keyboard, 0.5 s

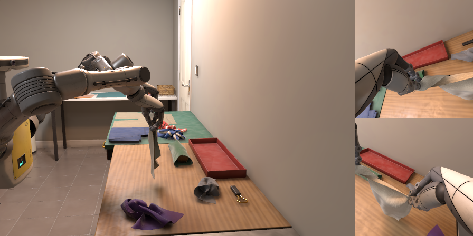R -98 289 1212, -8 94 33, 97 0 24, 0, tips 19 51 133, 27 58 137, 3 49 135, -11 50 131. L -119 271 1405, 2 100 1, -88 2 -48, 0, tips 17 -44 135, 27 -55 136, 9 -54 137, -12 -51 132. Base. Camera 571, 0 21 98, 100 -1 0

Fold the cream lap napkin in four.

R> a2 r10 s5 k4 q3 l1 thumb 0 -1 -1 L> a4 f5 e1 j1
